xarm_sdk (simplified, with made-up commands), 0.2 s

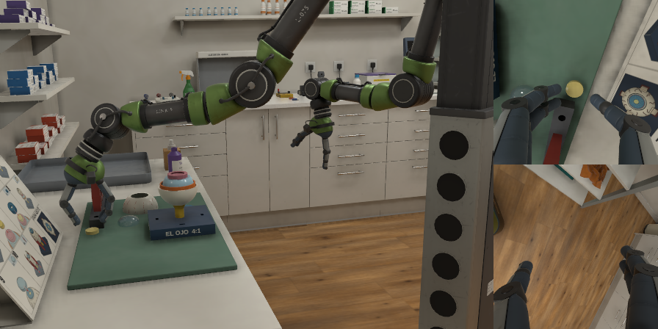R 538 -221 59, 42 0 -91, 91 0 42, 126, tips 0 -75 146, 12 74 147, -12 74 147. L 527 640 54, 0 -1 -100, 38 93 -1, 43, tips 0 30 146, 12 -29 147, -12 -29 147. Base. Camera -560 1181 448, 69 -68 -23, -71 -71 -2
right.set_servo_cartesian([537.7, -221.0, 59.2, 155.2, -0.1, 90.0])
right.set_gripper_position(850)
right.move_thumb(0.0, -74.9, 145.6)
right.move_index(11.5, 73.7, 146.7)
right.move_middle(-11.5, 73.7, 146.7)
left.set_servo_cartesian([526.5, 640.2, 53.7, -179.6, 0.1, 157.7])
left.set_gripper_position(287)
left.move_thumb(0.0, 30.4, 145.6)
left.move_index(11.5, -29.3, 146.6)
left.move_middle(-11.5, -29.2, 146.8)
base.move(0.0, 0.0, 0.0)

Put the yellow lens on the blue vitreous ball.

right.set_servo_cartesian([537.8, -220.9, 59.2, 155.2, -0.1, 90.0])
right.move_index(11.5, 73.6, 146.8)
right.move_middle(-11.5, 73.6, 146.8)
left.set_servo_cartesian([525.3, 640.1, 36.9, -179.7, 0.2, 157.8])
left.move_thumb(0.0, 30.6, 145.7)
left.move_index(11.5, -29.5, 146.5)
left.move_middle(-11.5, -29.3, 146.4)
base.move(0.1, 0.0, 0.0)
